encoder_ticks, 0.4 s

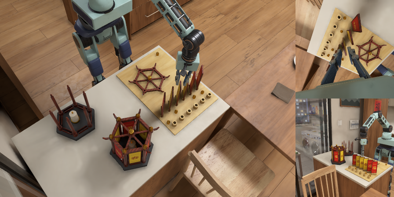R joints 3 51 10 70 -9 60 53, 647 26 203, -1 0 -100, -71 -70 1, 25. Torso joints 436. Base. Camera 1043 -599 1190, -37 37 -85, 66 75 4
2084,2630,2164,2842,1941,2734,2655,25,436,0,0,2048

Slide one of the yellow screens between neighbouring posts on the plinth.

2086,2636,2164,2850,1940,2715,2650,25,436,0,0,2048
